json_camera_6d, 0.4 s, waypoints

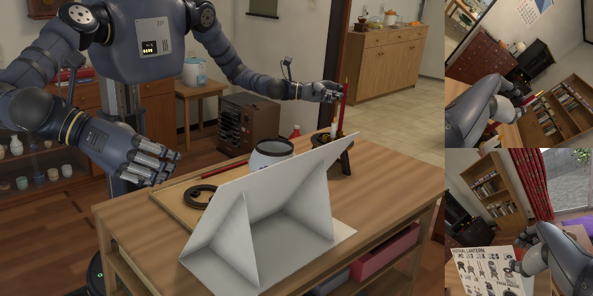R -97 9 685, 73 25 64, 56 34 -76, 34, tips 15 23 125, 21 71 125, 4 71 125, -12 72 122, -28 74 109. L 386 -175 1289, 61 36 -70, -79 29 -54, 5, tips 15 -35 124, 24 -55 126, 6 -54 125, -10 -43 56, -22 -42 51. Base. Camera 618, 1 -91 -41
{"right": {"position": [-0.097, 0.009, 0.685], "rotation": [0.404, -0.908, -0.110, 0.557, 0.339, -0.758], "gripper": 0.034, "thumb": [0.015, 0.023, 0.125], "index": [0.021, 0.071, 0.125], "middle": [0.004, 0.071, 0.125], "ring": [-0.012, 0.072, 0.122], "little": [-0.028, 0.074, 0.109]}, "left": {"position": [0.386, -0.175, 1.289], "rotation": [-0.005, -0.885, -0.466, -0.789, 0.290, -0.542], "gripper": 0.005, "thumb": [0.015, -0.035, 0.124], "index": [0.024, -0.055, 0.126], "middle": [0.006, -0.054, 0.125], "ring": [-0.010, -0.043, 0.056], "little": [-0.022, -0.042, 0.051]}, "base": [0.000, 0.000, 0.000]}

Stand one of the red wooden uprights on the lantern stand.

{"right": {"position": [-0.097, 0.009, 0.685], "rotation": [0.404, -0.908, -0.110, 0.557, 0.339, -0.758], "gripper": 0.034, "thumb": [0.015, 0.022, 0.125], "index": [0.021, 0.071, 0.125], "middle": [0.004, 0.071, 0.125], "ring": [-0.012, 0.072, 0.122], "little": [-0.027, 0.074, 0.109]}, "left": {"position": [0.386, -0.172, 1.290], "rotation": [-0.005, -0.885, -0.466, -0.788, 0.290, -0.543], "gripper": 0.000, "thumb": [0.015, -0.050, 0.119], "index": [0.022, -0.049, 0.124], "middle": [0.005, -0.046, 0.120], "ring": [-0.010, -0.043, 0.056], "little": [-0.021, -0.041, 0.051]}, "base": [0.000, 0.000, 0.000]}
